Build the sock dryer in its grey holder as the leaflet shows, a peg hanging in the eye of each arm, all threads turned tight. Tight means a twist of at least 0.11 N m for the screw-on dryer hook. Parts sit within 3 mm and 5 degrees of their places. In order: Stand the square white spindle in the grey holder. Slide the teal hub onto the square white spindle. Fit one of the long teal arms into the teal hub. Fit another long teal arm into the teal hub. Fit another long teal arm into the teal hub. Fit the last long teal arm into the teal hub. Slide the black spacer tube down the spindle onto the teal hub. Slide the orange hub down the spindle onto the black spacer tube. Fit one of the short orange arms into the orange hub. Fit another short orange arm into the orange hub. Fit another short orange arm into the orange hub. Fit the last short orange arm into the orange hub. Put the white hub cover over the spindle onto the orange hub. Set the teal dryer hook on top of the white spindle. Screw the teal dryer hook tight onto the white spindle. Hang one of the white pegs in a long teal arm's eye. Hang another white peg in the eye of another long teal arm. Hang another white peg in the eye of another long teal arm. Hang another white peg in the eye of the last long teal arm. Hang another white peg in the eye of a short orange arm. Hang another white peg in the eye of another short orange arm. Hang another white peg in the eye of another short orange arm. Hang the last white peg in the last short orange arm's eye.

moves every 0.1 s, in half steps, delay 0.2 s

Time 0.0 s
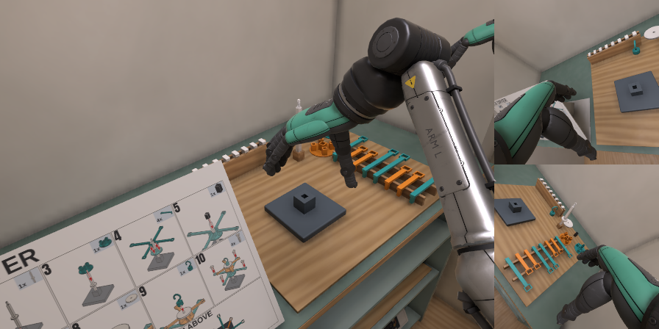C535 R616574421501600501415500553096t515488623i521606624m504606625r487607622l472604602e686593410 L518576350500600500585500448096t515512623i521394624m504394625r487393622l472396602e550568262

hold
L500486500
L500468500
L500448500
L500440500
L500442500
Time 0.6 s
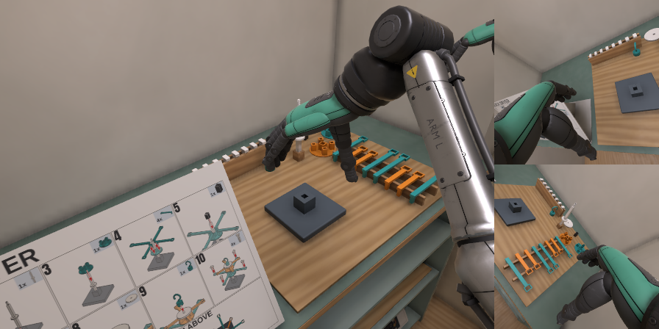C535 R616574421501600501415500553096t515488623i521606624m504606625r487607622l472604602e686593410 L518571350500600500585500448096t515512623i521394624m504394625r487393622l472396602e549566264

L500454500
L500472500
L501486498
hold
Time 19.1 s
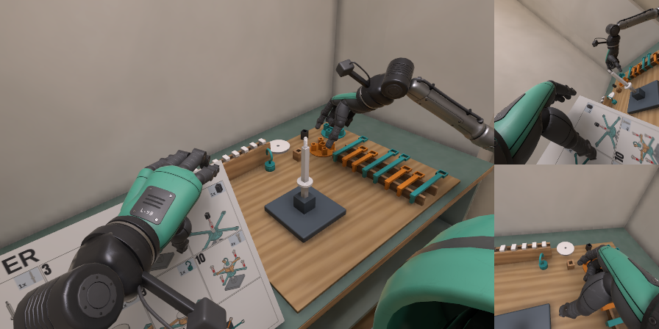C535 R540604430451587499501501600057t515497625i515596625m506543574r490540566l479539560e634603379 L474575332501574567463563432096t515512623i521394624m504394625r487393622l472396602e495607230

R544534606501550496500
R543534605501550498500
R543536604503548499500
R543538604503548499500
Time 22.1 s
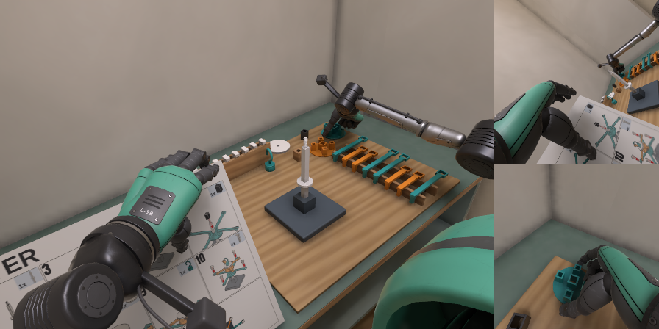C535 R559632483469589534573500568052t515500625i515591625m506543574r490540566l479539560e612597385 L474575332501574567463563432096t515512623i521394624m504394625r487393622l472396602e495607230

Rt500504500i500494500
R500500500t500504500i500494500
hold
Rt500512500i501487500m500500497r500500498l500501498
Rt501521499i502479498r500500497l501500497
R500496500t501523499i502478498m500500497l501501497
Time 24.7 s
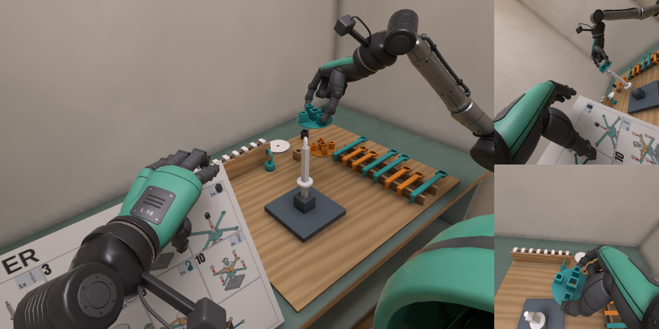C535 R528577407458589483464500593045t515505624i515584625m506545563r490543556l478541551e617595386 L474575332501574567463563432096t515512623i521394624m504394625r487393622l472396602e495607230

R468482427499464502500
R480518456498474499500
R491532482
R497524495
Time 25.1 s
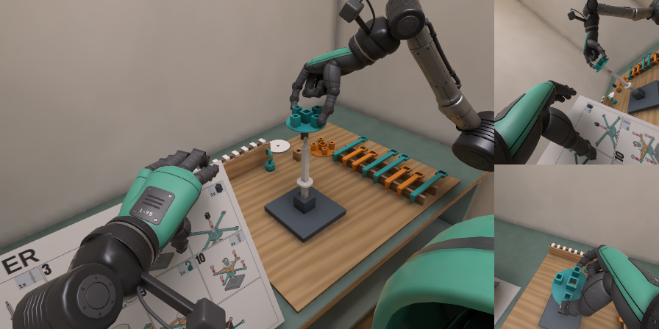C535 R522574391464589473441500581045t515505624i515584625m506545563r490543556l478541551e611594386 L474575332501574567463563432096t515512623i521394624m504394625r487393622l472396602e495607230

R502514501499500502500
R500506500
R500502500
hold
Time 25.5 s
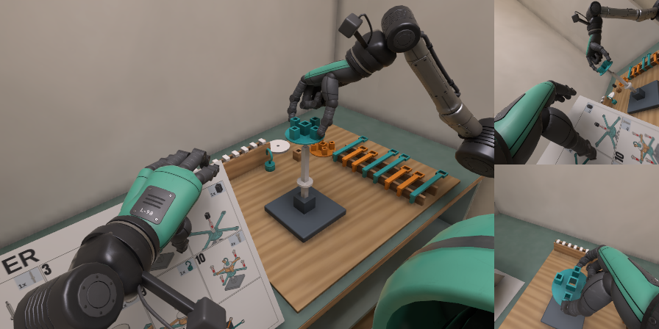C535 R522577391463589472440500580045t515505624i515584625m506545563r490543556l478541551e612597385 L474575332501574567463563432096t515512623i521394624m504394625r487393622l472396602e495607230

hold
hold
R503506503501500498500
R506514508503502499500
R504524508
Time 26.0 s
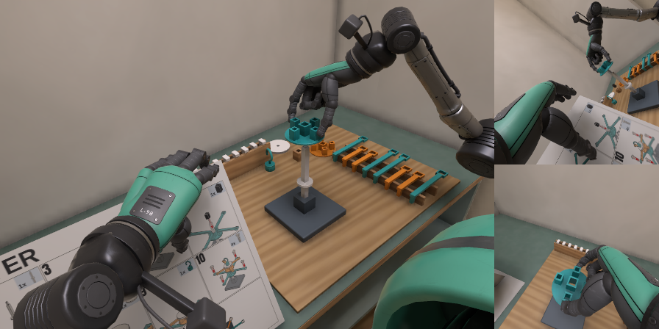C535 R522577391463589472441500580045t515505624i515584625m506545563r490543556l478541551e613597385 L474575332501574567463563432096t515512623i521394624m504394625r487393622l472396602e495607230

R501530503
R500532500
R502528501
R500520500
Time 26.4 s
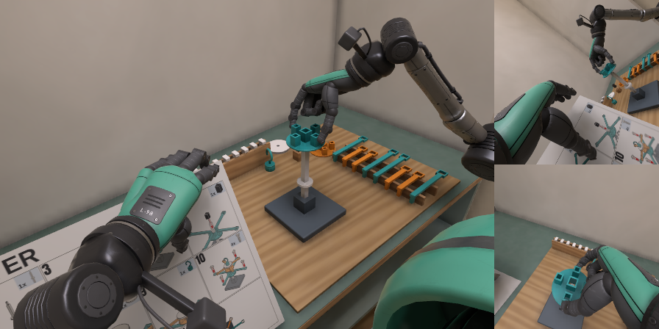C535 R522583393463589474441500581045t515505624i515584625m506545563r490543556l478541551e616599383 L474575332501574567463563432096t515512623i521394624m504394625r487393622l472396602e495607230

R500514500
R500508500
R500504500
hold
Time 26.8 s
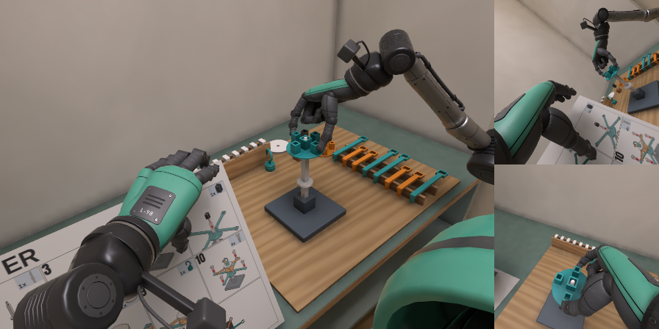C535 R522586393463589474441500581045t515505624i515584625m506545563r490543556l478541551e618601382 L474575332501574567463563432096t515512623i521394624m504394625r487393622l472396602e495607230

R501500498
hold
hold
hold
R500520500
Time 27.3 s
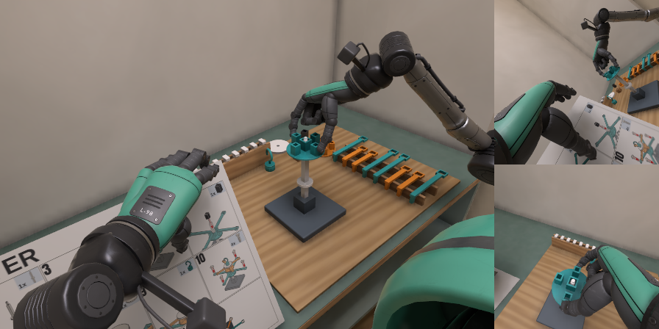C535 R522587392463589474441500581045t515505624i515584625m506545563r490543556l478541551e618601382 L474575332501574567463563432096t515512623i521394624m504394625r487393622l472396602e495607230

R500540500
R502554501
R502554501
R502556501
R500554500
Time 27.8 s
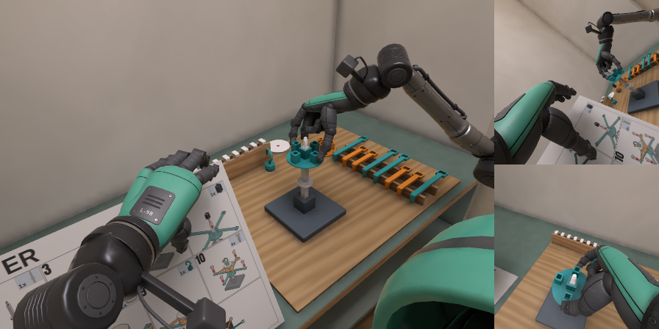C535 R522594393463589473441500581045t515505624i515584625m506545563r490543556l478541551e622605379 L474575332501574567463563432096t515512623i521394624m504394625r487393622l472396602e495607230

R500544500t502523498
R500534500
R500522500
R500514500
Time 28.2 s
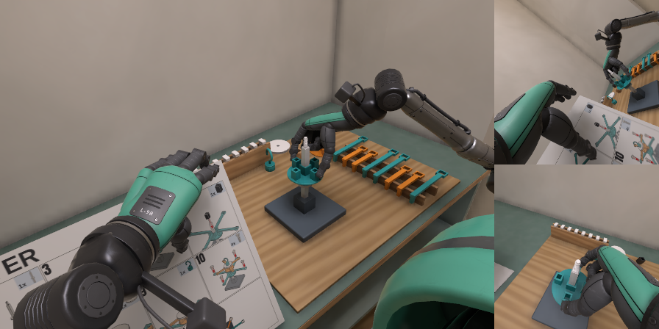C535 R522604393463589473441500581045t515505624i515584625m506545563r490543556l478541551e626608375 L474575332501574567463563432096t515512623i521394624m504394625r487393622l472396602e495607230

R500506500
R500504500
hold
hold
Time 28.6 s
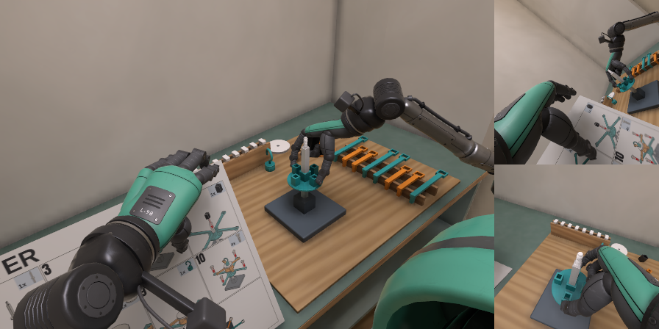C535 R522607393463589474441500581045t515505624i515584625m506545563r490543556l478541551e627609375 L474575332501574567463563432096t515512623i521394624m504394625r487393622l472396602e495607230

hold
Rt501512500i501488499
Rt500499500i500499500
Ri500501500
Rt500499500i500502500
Rt500499500i500502500
Rt500498500i500502500
Rt500493500i500509500m500499504r500498504l500499502
Rt499495500i500508500m500500506r500499503l500498505
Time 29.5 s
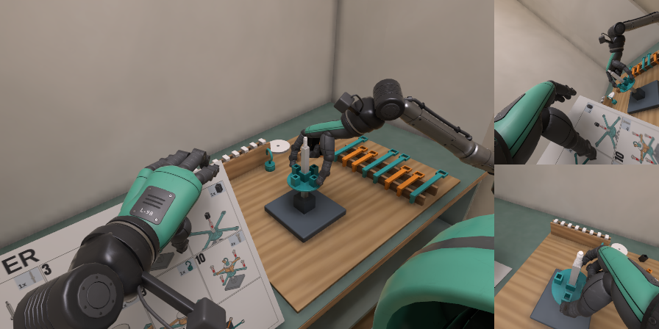C535 R522607393463589474441500581051t516501624i514588625m506545563r490543556l478541551e627609375 L474575332501574567463563432096t515512623i521394624m504394625r487393622l472396602e495607230

Rt500498500m500500506r500498507
Rt500501500m500500506r500500504
R504490501m500499505r500500504l501500502
R509472505m500499504r500500502l501500502
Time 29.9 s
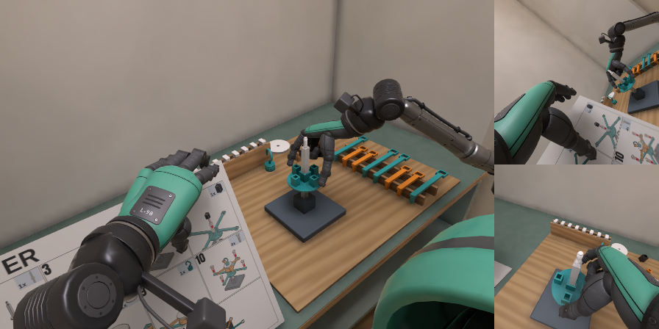C535 R522607393463589474441500581058t515498624i514595625m506545570r490541562l478539556e627609375 L474575332501574567463563432096t515512623i521394624m504394625r487393622l472396602e495607230

R512460508r500500502e498482520
R512458508r500500502l500500502
R509470505m500500501r500500502l500500502
R503484503r500499501
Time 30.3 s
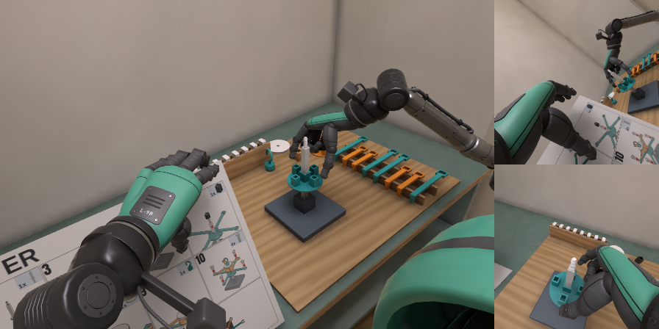C535 R524601394463589474441500581057t515498624i514595625m506544574r490541564l479539558e627606377 L474575332501574567463563432096t515512623i521394624m504394625r487393622l472396602e494607230

Rr500499501
R500498500
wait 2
R500500500t500499500i502502500m500500504
Rt500496500i504505500m499503521
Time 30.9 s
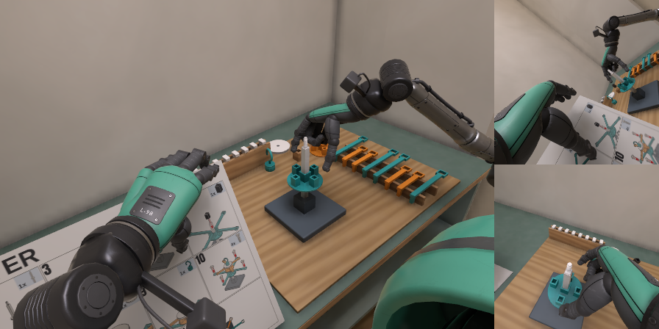C535 R524599394463589474441500581057t515498624i514595625m506544574r490540566l478539560e626605378 L474575332501574567463563432096t515512623i521394624m504394625r487393622l472396602e494607230

Rt500492499i506508499m499525542
Rt500491499i507508499m500549544
Rm501558529
Rm501537509
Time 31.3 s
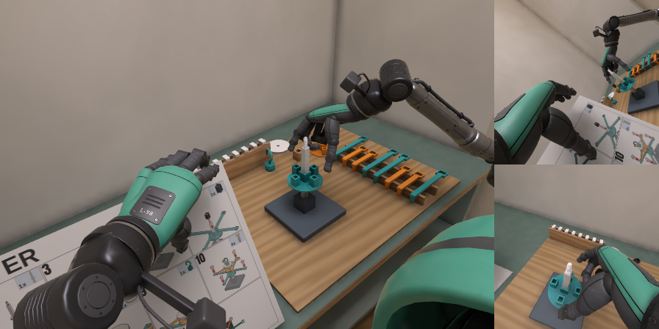C535 R524599394463589474441500581078t515491624i520603624m505564616r490540566l478539560e626605378 L474575332501574567463563432096t515512623i521394624m504394625r487393622l472396602e494607230

Rm501520501
hold
hold
hold
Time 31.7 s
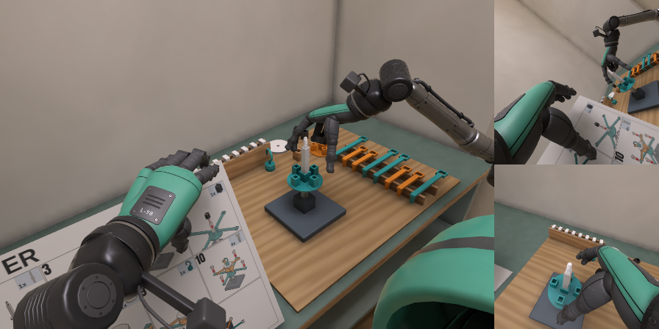C535 R524599394463589474441500581096t515488623i523606624m506605625r490540566l478539560e626605378 L474575332501574567463563432096t515512623i521394624m504394625r487393622l472396602e494607230

R511490505502484501500t500506501i500494501m500498499
R523484513504468499500t500512501i500488501m500492499
R538492525508448500500t500515501i501485501m500488500
R547506529512432502500t500513500i501487500m500487500
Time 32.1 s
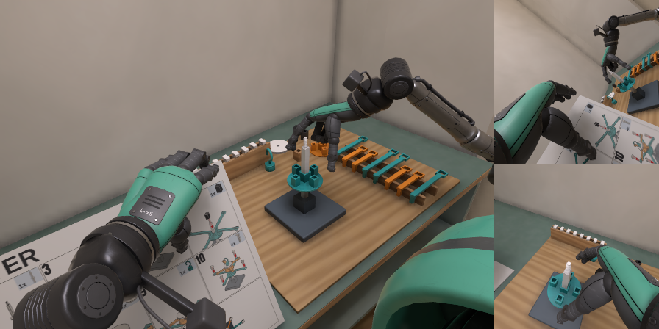C535 R526598395466590471433499574093t515493624i523599625m506603625r490540566l478539560e628604379 L474575332501574567463563432096t515512623i521394624m504394625r487393622l472396602e494607230

R554514534512422502500t500512500i500488500m500487501
R554514534512420502500t500514500i500488500m500488500
R553516531512420502500t500515500i500488500m500488500
R554516529514420502500t500513500i500488500m500488500
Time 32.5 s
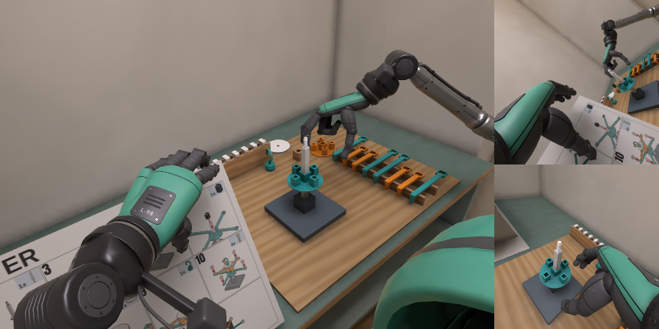C535 R539600402485593465404494526056t515512624i524581625m506585625r490540566l478539560e635599382 L474575332501574567463563432096t515512623i521394624m504394625r487393622l472396602e494607230

R555516526515420500500t500510500i500488500m500488500
R556518522515420500500t500509500i500488500m500488500
R554520515515420500500t500509500i500495500m500488500
R555520511513420500500t500503500i500495500m500495500e487466523
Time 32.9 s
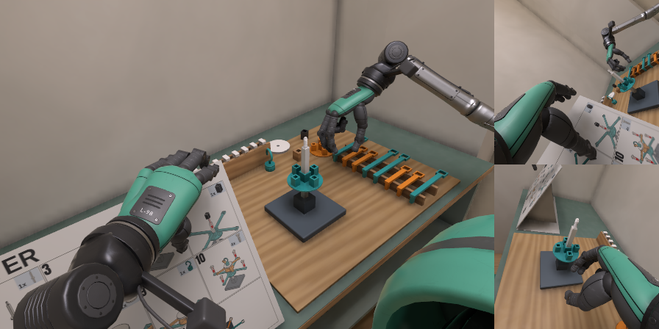C535 R549603406500595470403493477031t515524624i524568625m506572625r490540566l478539560e633595386 L474575332501574567463563432096t515512623i521394624m504394625r487393622l472396602e494607230

R559520506510420503500t500503500m500495500e504452526
R563520505508420507500t500502499i500497499m500499499e517446526
R565522499505420510500t501510497i499495498m500495498r500500498l501500498e524446524
R567524494500420513500t500501500i500499500m500499500r500499500l501500500e525446520
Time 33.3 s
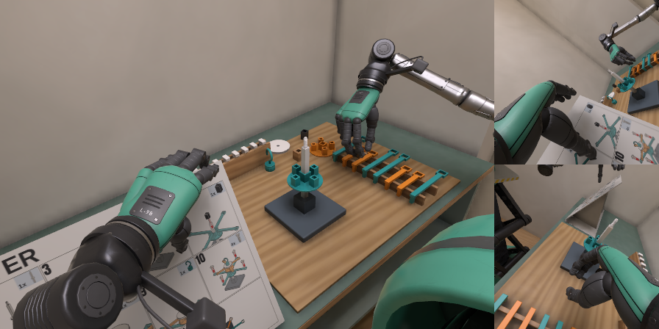C535 R561607408512597480430494429020t515529624i524563625m506565625r490540566l478539560e633586391 L474575332501574567463563432096t515512623i521394624m504394625r487393622l472396602e495607230

R567526487498420512500t500507498i499496499m500496499r500500499l500500499e527448515
R568526484498420512500t501511496i499494498m500494498r500500497l500500498e528448511
R569528480500420513500t499500500i500501500m500499500r500500501l500500501e531450510
R570528478498420512500t499493503i501505502m500503502e532454506
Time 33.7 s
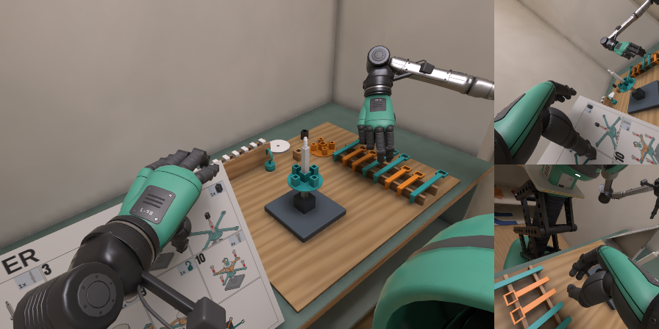C535 R574612406512598487479490403007t516537622i523558624m506560624r490540564l479539558e639576394 L474575332501574567463563432096t515512623i521394624m504394625r487393622l472396602e495607230

R570528476498420512500r500500502l500500502e533452502
R568526477498422512500t500495502r500500501e534452500
R559524479499428510500e530458497
R548522481500440508500e522474496
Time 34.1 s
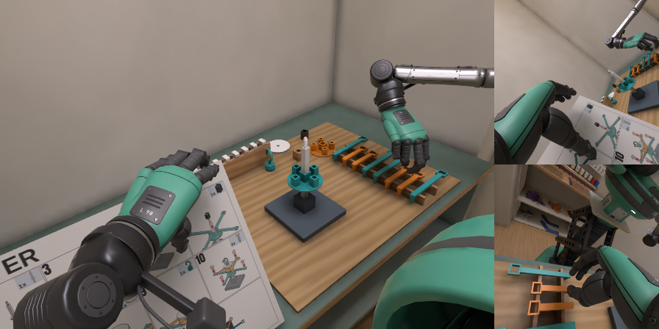C535 R588617402508599491533489406017t515531625i524563626m506563626r490540566l479539560e646566395 L474575332501574567463563432096t515512623i521394624m504394625r487393622l472396602e495607230

R528518490500464506500e516482497
R516518495499486502500e509492499
R504512499e500498500
R500506500
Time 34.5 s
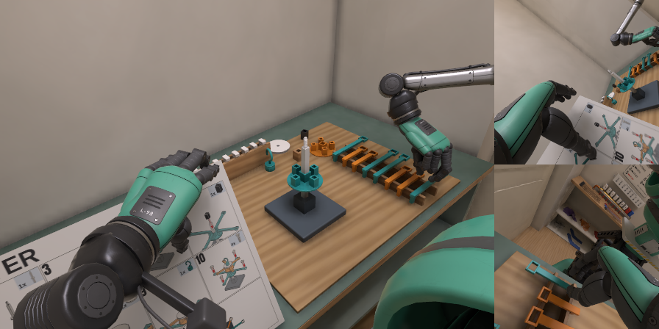C535 R595622400506600493558491419017t515531625i524563626m506563626r490540566l478539560e649562394 L474575332501574567463563432096t515512623i521394624m504394625r487393622l472396602e495607230

hold
hold
hold
R500514500
R498530499499500502500
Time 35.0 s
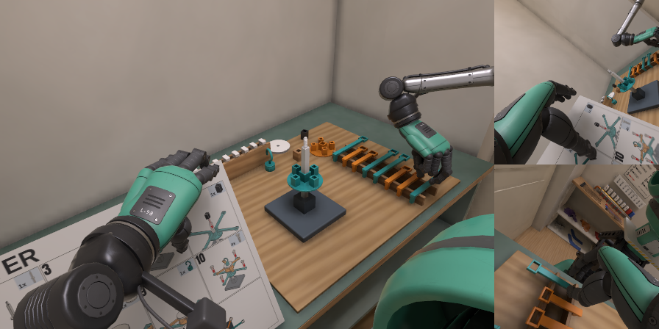C535 R595622400506600493558490419017t515531625i524563626m506563626r490540566l478539560e649562394 L474575332501574567463563432096t515512623i521394624m504394625r487393622l472396602e495607230

R500536500
R500528500
R501516498
R501506498
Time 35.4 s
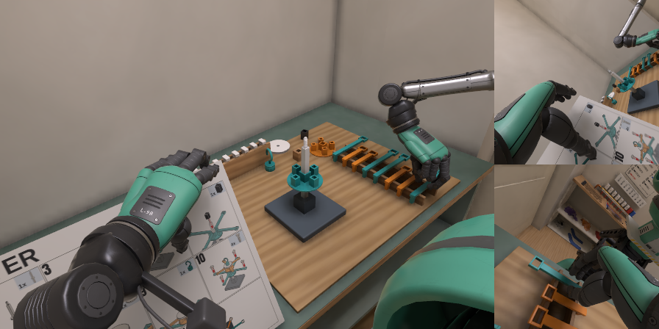C535 R595628400506600492558491419017t515531625i524563626m506563626r490540566l478539560e648564394 L474575332501574567463563432096t515512623i521394624m504394625r487393622l472396602e495607230

hold
hold
Rt500507500i500494500m500494500
hold
Rt500507500i500494500m500494500
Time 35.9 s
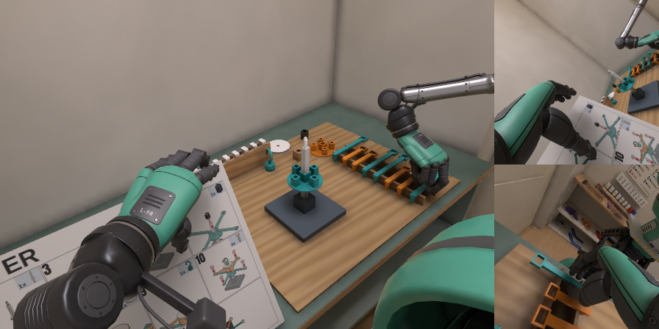C535 R595629400505600492558491419017t515531625i524563626m506563626r490540566l478539560e648565394 L474575332501574567463563432096t515512623i521394624m504394625r487393622l472396602e495607230

Rt500502499i500498499m500498499
Rt501512496i499494498m499495497r500501499l501500499
Rt502521492i498490496m499491495r500500497l501500497
Rt503528488i497487495m499488494
